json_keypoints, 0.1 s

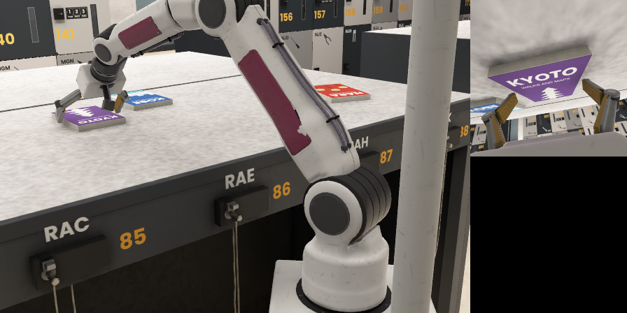R 653 -433 1098, 51 -51 -70, 71 70 0, 144. Camera 84 845 1411, 14 -94 -31, -99 -14 -3
{"arm": {"points": [591.6, -372.5, 1181.1, 594.5, -491.2, 1097.4, 710.8, -375.7, 1097.9]}}

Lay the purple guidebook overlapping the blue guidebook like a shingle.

{"arm": {"points": [592.9, -373.3, 1179.8, 595.9, -492.2, 1096.3, 712.1, -376.6, 1096.9]}}
